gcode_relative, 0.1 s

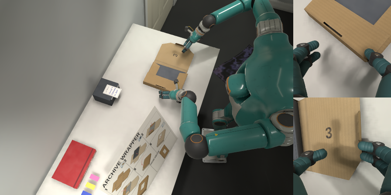R 366 -385 44, 47 16 -87, -31 -89 -33, 55, tips 0 -35 132, 12 34 134, -12 40 136. L 448 -67 53, 36 -51 -78, -92 -35 -19, 85, tips 0 52 145, 12 -50 147, -12 -50 146. Base. Camera 509 551 1239, 5 -44 -90, -100 -8 -2

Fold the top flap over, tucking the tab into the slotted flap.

T1 G91 G1 X0.8 Y2.6 Z11.5 A2.5 B-0.8 C0.0 S40.3
T1 M100 (middle) 0.0 -1.3 -0.5
T2 G91 G1 X0.0 Y0.0 Z0.0 A0.0 B0.0 C0.0 S88.5
